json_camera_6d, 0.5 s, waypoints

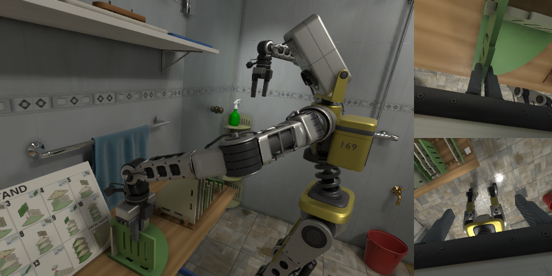R 249 -208 1058, -8 96 28, 61 -18 77, 110. L -207 288 658, -8 95 30, 44 -23 87, 7. Base. Camera 602, 8 -96 -28
{"right": {"position": [0.249, -0.208, 1.058], "rotation": [-0.787, -0.237, 0.570, 0.611, -0.176, 0.771], "gripper": 0.110}, "left": {"position": [-0.207, 0.288, 0.658], "rotation": [-0.896, -0.197, 0.398, 0.437, -0.233, 0.869], "gripper": 0.007}, "base": [0.000, 0.000, 0.000]}

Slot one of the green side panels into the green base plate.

{"right": {"position": [0.249, -0.208, 1.058], "rotation": [-0.787, -0.237, 0.570, 0.611, -0.176, 0.771], "gripper": 0.110}, "left": {"position": [-0.208, 0.302, 0.663], "rotation": [-0.896, -0.197, 0.397, 0.436, -0.233, 0.869], "gripper": 0.000}, "base": [0.000, 0.000, 0.000]}
